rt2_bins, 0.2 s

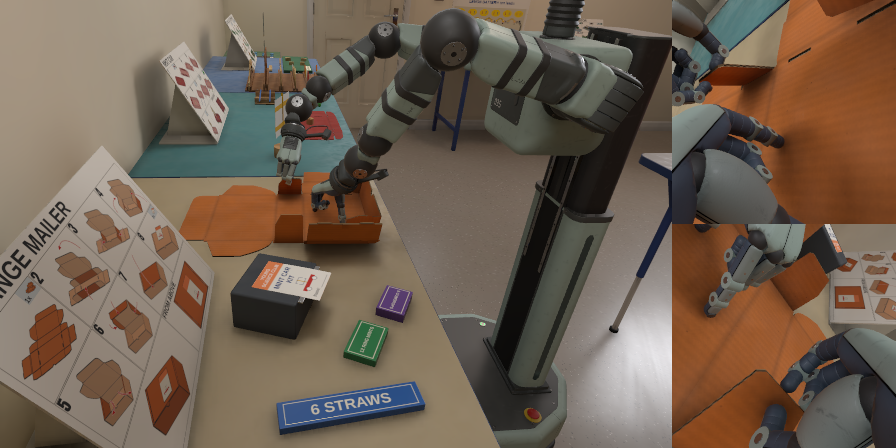R 611 -85 848, 14 9 -99, 15 98 11, 5, tips 14 27 88, 15 53 89, 5 37 57, -8 34 51. L 518 12 811, 2 -2 -100, -64 77 -3, 60, tips 12 12 102, 13 -84 105, 6 -37 62, -9 -34 55. Base. Camera 608 929 1318, -10 -86 -50, -99 10 4

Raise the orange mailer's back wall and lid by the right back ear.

0 131 116 129 117 122 139 253 129 131 128 128 125 127 128 128 127 128 128 127 128 128 128 128 128 128 112 128 128 128 128 128 128 128 128 128 128 128 128 128 128 128
